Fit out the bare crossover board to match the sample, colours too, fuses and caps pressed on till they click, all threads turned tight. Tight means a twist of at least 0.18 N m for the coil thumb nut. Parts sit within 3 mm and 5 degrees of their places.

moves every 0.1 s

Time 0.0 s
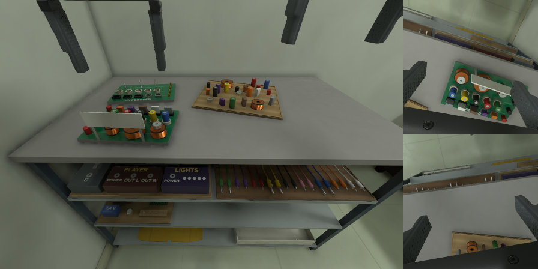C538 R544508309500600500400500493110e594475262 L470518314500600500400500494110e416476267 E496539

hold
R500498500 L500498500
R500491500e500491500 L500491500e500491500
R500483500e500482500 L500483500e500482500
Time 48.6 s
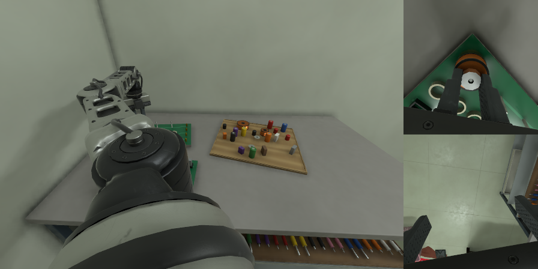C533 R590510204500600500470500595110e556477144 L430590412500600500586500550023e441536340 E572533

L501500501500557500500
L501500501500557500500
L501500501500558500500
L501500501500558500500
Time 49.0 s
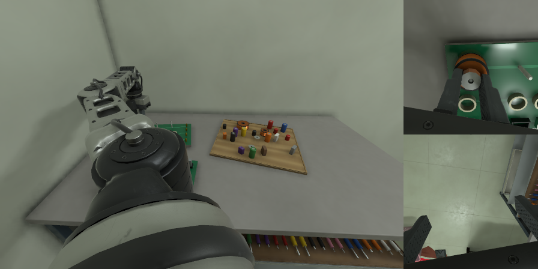C533 R590510204500600500470500595110e556477144 L430590412500600500595500468023e441536340 E572533

L501501501500558500500e501501500
L501501501500559500500
L501501501500556500500
L501500500500535500500
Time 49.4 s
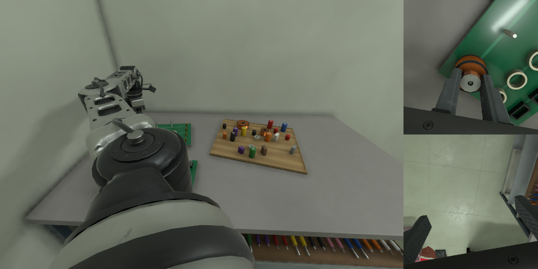C533 R590510204500600500470500595110e556477144 L431590412500600500543500409025e441536340 E572533

L500500499500513500500
hold
hold
L499500500500499500513
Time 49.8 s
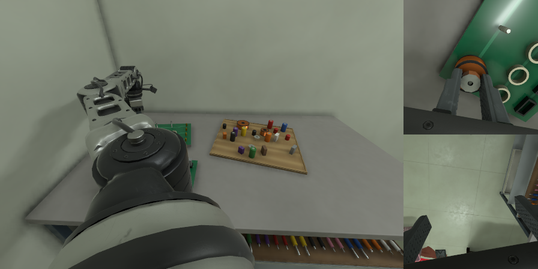C533 R590510204500600500470500595110e556477144 L431590412500600500538500407024e441535340 E572533

hold
hold
hold
L501499500
L501493500
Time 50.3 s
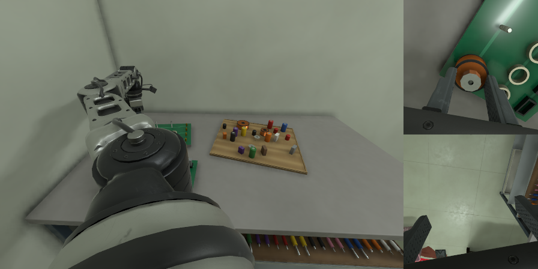C533 R590510204500600500470500595110e556477144 L430590412500600500538500408037e441535340 E572533

L500487500500500500537
L504482500
L511482500
Re500500499 L527489501501500498500e497501498
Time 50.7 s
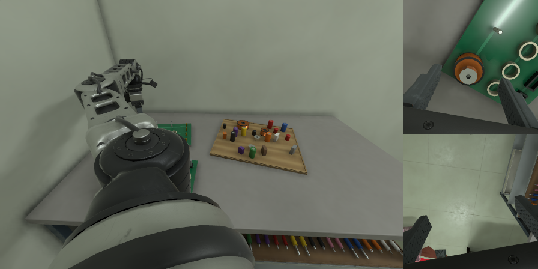C533 R590510204500600500470500595110e556477144 L433583412500600500538500408074e441533340 E572533

L543496502501500497500e497506498
L555499503502500496500e500505499
L561500502502500495500e504505504
L563500502502500495500e508505506
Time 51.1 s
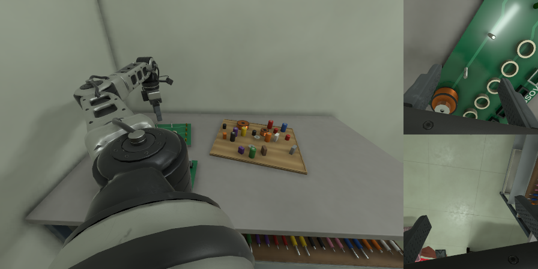C533 R590510204500600500470500595110e556477144 L455582413506600503539500408074e441535340 E572533

L564500503502501495500e513504510
L564500502501501495500
L564500502501500495500
L563500503502500495500
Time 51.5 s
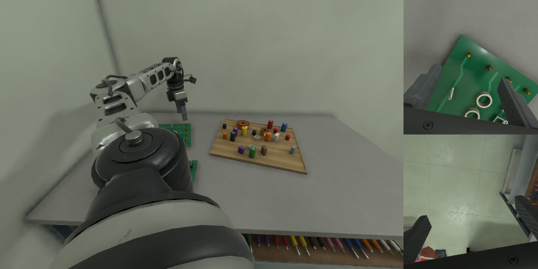C533 R590510204500600500470500595110e556477144 L483582413513599505538500408074e448535345 E572533

L563500503502500495500
L563499502502500495500
L563499502502500495500
L563499503502500495500
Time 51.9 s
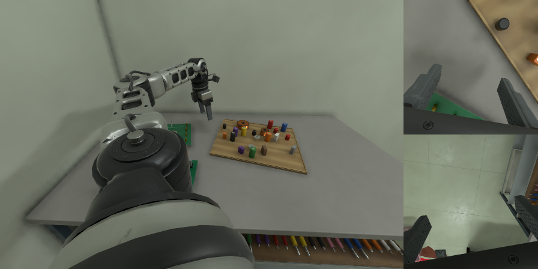C533 R590510204500600500470500595110e556477144 L511582414520598508538500408074e459534350 E572533

L563500503502500495500
L563500503502500495500
L562500502503500496500
Re500500499 L557503502503500496500e540496505
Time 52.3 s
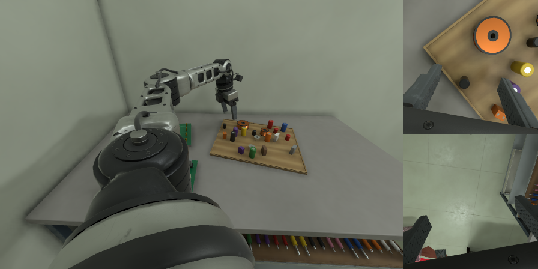C533 R590510204500600500470500595110e556477144 L538582415526596511538500408074e477534354 E572533

L549507502502500496500
L532507502
L516507501501500499500
L506503501
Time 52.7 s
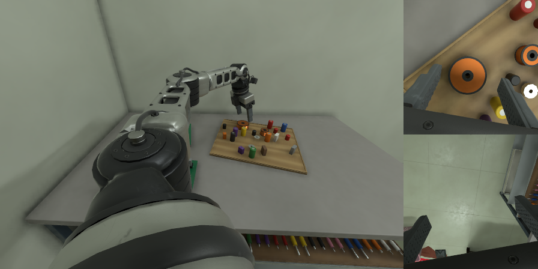C533 R590510204500600500470500595110e556477143 L553585416529595512538500408074e489533355 E572533

L502501500500500499500
hold
hold
L498502500
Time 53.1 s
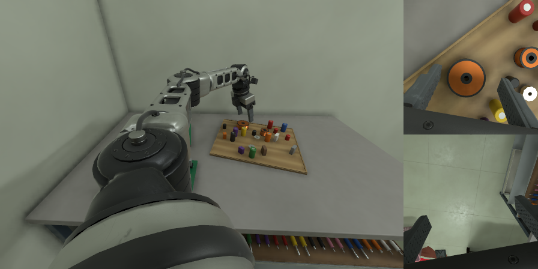C533 R590510204500600500470500595110e556477144 L554585416530594512538500408074e489533355 E572533

L498505500
L497513501
L496520501
L496521500
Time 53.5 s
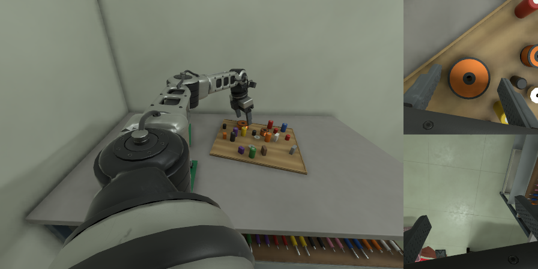C533 R590510204500600500470500595110e556477144 L553590416530595512538500408074e488535355 E572533

L499518500
L500511500
L500506500
hold
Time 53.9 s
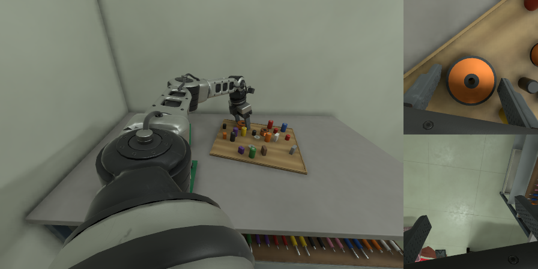C533 R590510204500600500470500595110e556477144 L552596416530594512538500408074e488536355 E572533

hold
hold
L500500500500500500460
L500500500500500500460
L500500500500500500460
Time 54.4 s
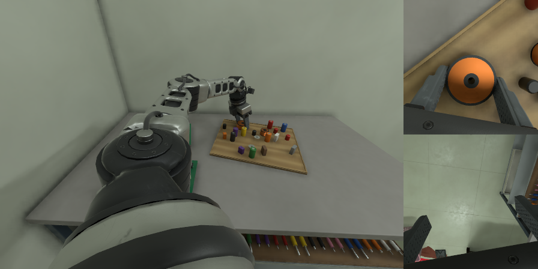C533 R590510204500600500470500595110e556477144 L552596416530594512538500408059e488536355 E572533

L500500500500500500490
L500496500500500500490
L500489500500500500490
L499477500
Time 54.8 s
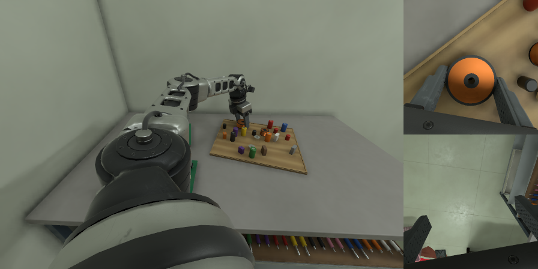C533 R590510204500600500470500595110e556477143 L552593416530595512538500408060e488536355 E572533

L497466500
L487465499
L472473499
L457484498500501500500
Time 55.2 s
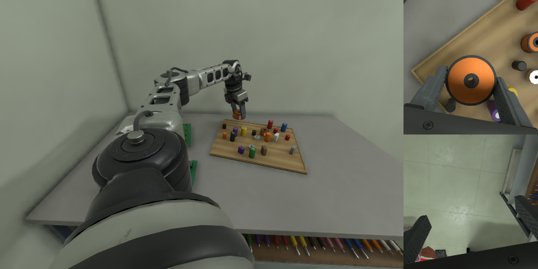C533 R590510204500600500470500595110e556477144 L543581416530595513538500408060e481533355 E572533

L446493498
L441498498
L439500497
L438499497500501500500
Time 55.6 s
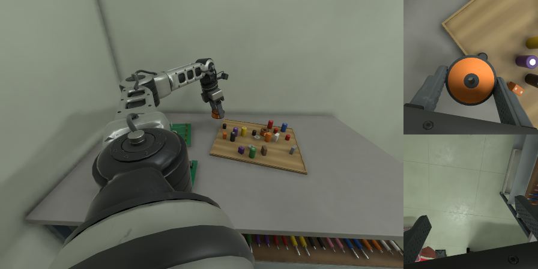C533 R590510204500600500470500595110e556477143 L518580415530595512537500407060e461534351 E572533

L438498497e463506483
L439499497e467509482
L439500498
L439499498499501500500
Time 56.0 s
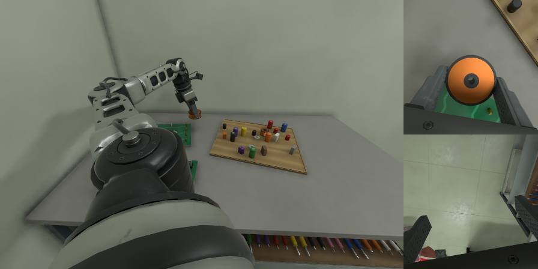C533 R590510204500600500470500595110e556477143 L491580414530594512537500407060e445537343 E572533

L438499497
L439499497e481503485
L439499498e485505486
L442500498501501500500
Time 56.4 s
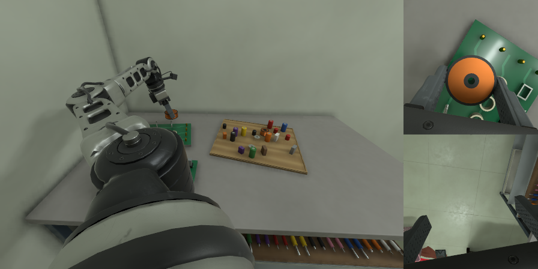C533 R590510204500600500470500595110e556477143 L464580413531594512536500407060e437538337 E572533

L447503498
L460505498
L477505499
L490503500
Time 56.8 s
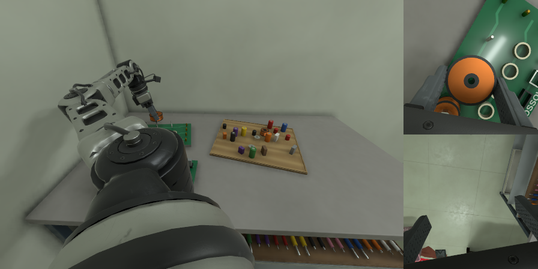C533 R590510204500600500470500595110e557477143 L450582413531594512535500406060e434538334 E572533

hold
hold
hold
hold
L500503499
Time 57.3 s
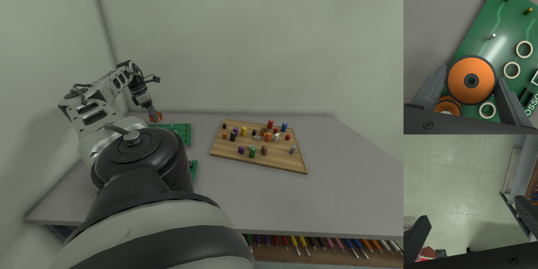C533 R590510204500600500470500595110e556477143 L449582413531594512535500406060e434538334 E572533

L499508498
L498511499
L499511499
L501507500
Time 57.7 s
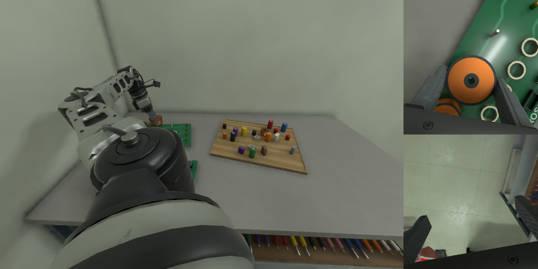C533 R590510204500600500470500595110e556477143 L448587412531594512535500406060e434539334 E572533

L500503500
L500500500
hold
hold
L500503499
